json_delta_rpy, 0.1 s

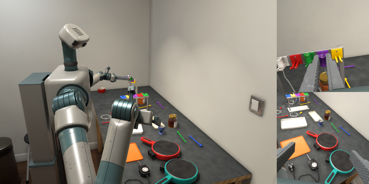R 368 -261 420, 34 77 -54, 91 -42 -2, 128. L 398 895 276, 97 16 -18, 16 -99 0, 15. Base. Camera 241 -1071 836, 12 93 -33, 99 -13 0

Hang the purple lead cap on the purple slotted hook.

{"left": {"position": {"x": 5.9, "y": 1.2, "z": 0.3}, "grip": 0.06}}
